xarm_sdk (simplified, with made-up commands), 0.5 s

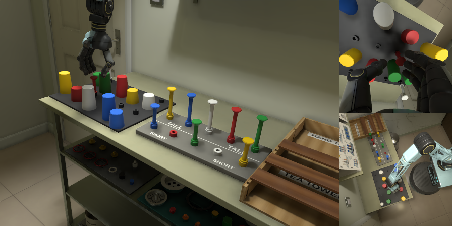R 642 116 137, -5 11 -99, -42 90 12, 43, tips 0 -34 176, 30 32 178, 0 32 178, -30 32 178. Camera -3 -940 540, 65 61 -44, 70 -71 6
arm.set_servo_cartesian([642.0, 115.5, 137.2, 173.0, 0.0, -154.7])
arm.set_gripper_position(241)
arm.move_thumb(0.0, -34.5, 176.2)
arm.move_index(30.3, 31.6, 177.9)
arm.move_middle(0.0, 32.0, 178.0)
arm.move_ring(-30.3, 31.6, 177.9)

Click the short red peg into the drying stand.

arm.set_servo_cartesian([641.1, 139.2, 134.9, 172.8, 0.2, -154.7])
arm.move_thumb(0.0, -34.1, 176.2)
arm.move_middle(0.0, 31.4, 178.1)
arm.move_ring(-30.3, 31.5, 177.9)
